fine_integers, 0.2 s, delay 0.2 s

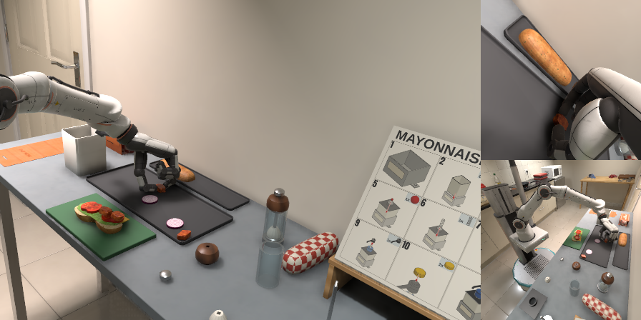R 721 335 5, 5 -35 -94, 100 1 4, 9, tips 24 43 154, 26 84 156, 9 62 100, -14 57 90, -30 56 81. Base. Camera 176 -710 632, 57 72 -40, 80 -59 8
72117,33506,495,20042,20168,-3132,882,2425,4269,15406,2570,8382,15622,891,6179,10049,-1379,5711,8952,-3005,5639,8059,0,0,0

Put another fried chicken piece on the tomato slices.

72057,33441,2051,20043,20163,-3149,413,2453,4521,15374,2614,8015,15561,892,6182,9686,-1430,5820,8668,-3015,5655,7816,-1,7,0
